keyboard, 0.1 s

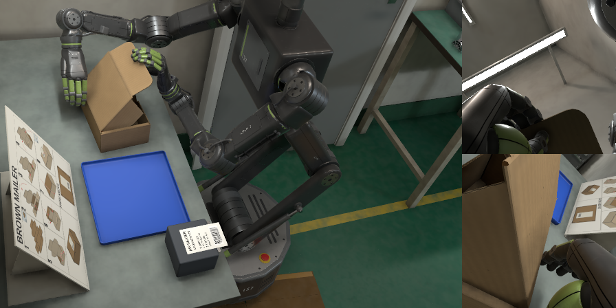R -259 1233 1303, -6 100 -2, 35 0 -94, 93, tips 15 -7 124, 21 100 125, 4 101 125, -12 101 122, -28 101 104. L -94 1092 1328, -96 -27 -9, -26 96 -13, 0, tips 18 -51 118, 20 -68 125, 4 -61 125, -12 -62 120, -28 -73 109. Base. Camera 2112, 14 73 66, 98 -19 0

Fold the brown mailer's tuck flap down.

L> d1 f6 i1 l2 thumb -1 0 2 ring 0 2 0 little 0 1 0
